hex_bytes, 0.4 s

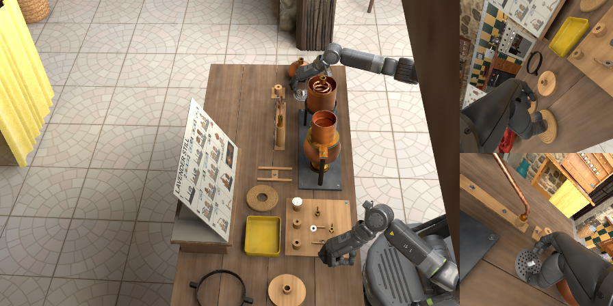R 226 1608 1754, -4 100 0, -100 -4 9, 46, tips 15 15 124, 24 73 125, 6 78 125, -10 41 66, -21 39 59. L 243 1490 837, -3 94 -34, 100 0 -9, 14, tips 17 -27 106, 18 -68 108, 6 -44 74, -10 -40 66, -22 -39 60. Base. Camera 1636, -4 75 66, 100 5 0

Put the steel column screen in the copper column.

800800800800800800A848008418008007CC8007FF7B1800800800800800800800800800800800800800DAB800800800800800800800800800800800800800800800800800800
